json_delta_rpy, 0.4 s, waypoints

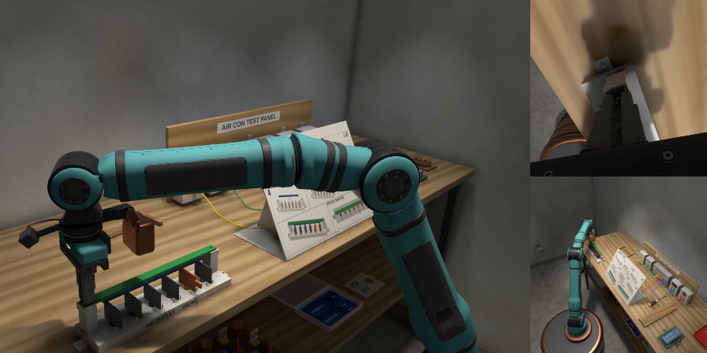R 470 722 95, 0 0 -100, 100 -6 0, 8. Base. Camera -306 1039 649, 67 -65 -36, -67 -74 6

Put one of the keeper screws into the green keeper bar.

{"arm": {"position": {"x": -0.2, "y": 0.2, "z": 2.3}, "rotation": {"roll": -0.1, "pitch": 0.3, "yaw": -14.9}, "grip": 0.00}, "base": {"forward": 0.0, "left": -0.1, "turn_left": 0.0}}
